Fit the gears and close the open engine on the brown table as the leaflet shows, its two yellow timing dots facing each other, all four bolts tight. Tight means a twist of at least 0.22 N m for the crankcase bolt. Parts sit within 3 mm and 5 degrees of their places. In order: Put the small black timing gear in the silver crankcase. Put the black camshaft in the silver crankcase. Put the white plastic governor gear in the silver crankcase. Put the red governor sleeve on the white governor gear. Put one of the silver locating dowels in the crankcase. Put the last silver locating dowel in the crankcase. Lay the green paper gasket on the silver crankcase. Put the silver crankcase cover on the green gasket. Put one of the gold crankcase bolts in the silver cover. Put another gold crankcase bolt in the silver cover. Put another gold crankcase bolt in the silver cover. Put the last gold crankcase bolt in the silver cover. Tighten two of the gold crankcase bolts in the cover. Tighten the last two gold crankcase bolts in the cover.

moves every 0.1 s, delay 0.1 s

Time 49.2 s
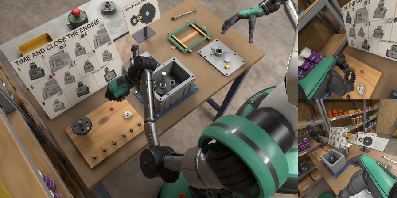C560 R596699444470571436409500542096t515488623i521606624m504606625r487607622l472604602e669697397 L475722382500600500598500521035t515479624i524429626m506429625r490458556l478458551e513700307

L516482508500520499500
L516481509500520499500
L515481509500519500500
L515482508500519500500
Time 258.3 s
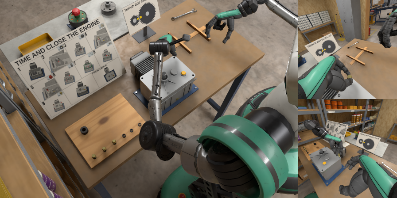C560 R576704446476582448409500542057t515511624i524582625m506583626r490540566l478539559e675681410 L531721438540591511519504402002t515466625i516442626m507455562r490457556l478458551e512692325

L501504500
L500503500499500500500
L500502500
L500501500
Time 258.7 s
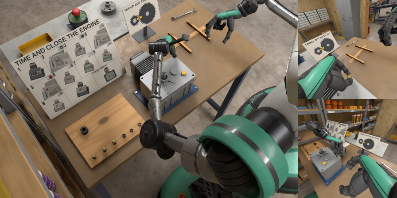C560 R576704446476582448409500542057t515511624i524582625m506583626r490540566l478539559e675681410 L531722438541591509518501402002t515466625i516442626m507455562r490457556l478458551e513691326

L500501500
L500501500
L500501500
L500501499
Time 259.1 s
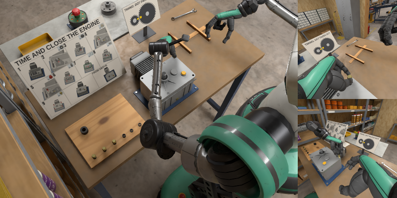C560 R576704446476582448409500542057t515511624i524582625m506583626r490540566l478539559e675681410 L531723438541591509518501402002t515466625i516442626m507455562r490457556l478458551e513691326

L500501499
hold
L500500500
hold
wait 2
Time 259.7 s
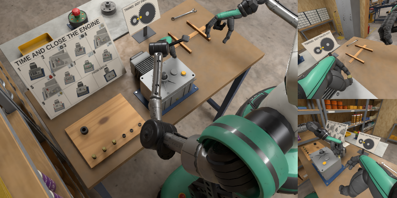C560 R576704446476582448409500542057t515511624i524582625m506583626r490540566l478539559e675681410 L531723438541591509518501402002t515466625i516442626m507455562r490457556l478458551e513691326

L500500500
hold
L500501500
L500502500
L500503500
L500503499
L500503499
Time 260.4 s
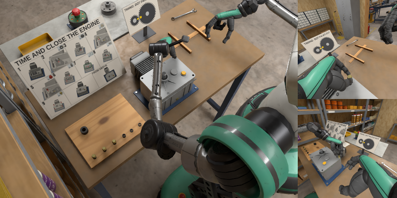C560 R576704446476582448409500542057t515511624i524582625m506583626r490540566l478539559e675681410 L531724438541591509518501402002t515466625i516442626m507455562r490457556l478458551e513692326

L500504500
L500504500
L500503500
L500502500
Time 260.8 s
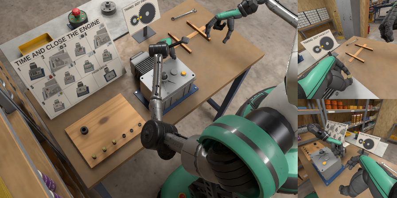C560 R576704446476582448409500542057t515511624i524582625m506583626r490540566l478539559e675681410 L531726438541591509518501402002t515465625i516442626m507455562r490457556l478458551e514692326

L500502499
L500499500
hold
L500500500
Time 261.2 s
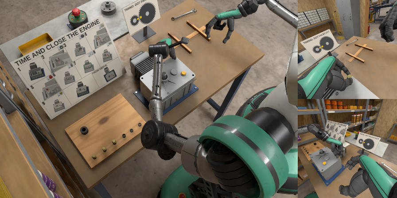C560 R576704446476582448409500542057t515511624i524582625m506583626r490540566l478539559e675681410 L531726439541591509518501402002t515465625i516442626m507455562r490457556l478458551e514692326

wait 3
Lt502491497i501509497
Lt501496499i501504499
Lt500501500i500499500
Lt500501500i500499500
Lt500502500i500498500
Lt500502500i500498500
Lt500504500i499496500m500500501
Lt500505500i499494500m500500502r500501502l500501501
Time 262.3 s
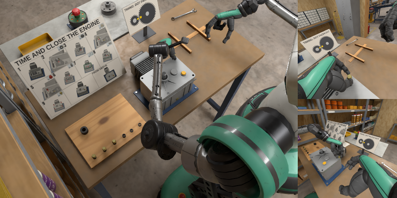C560 R576704446476582448409500542057t515511624i524582625m506583626r490540566l478539559e675681410 L531726438541591509518501402006t515468625i516439626m507455562r490457556l478458551e514692326

Lm500501507r500502506l501502505
Lm500501504r500501504l500502504
Lm499501507r500501506l501501506
Lm499500505r500501505
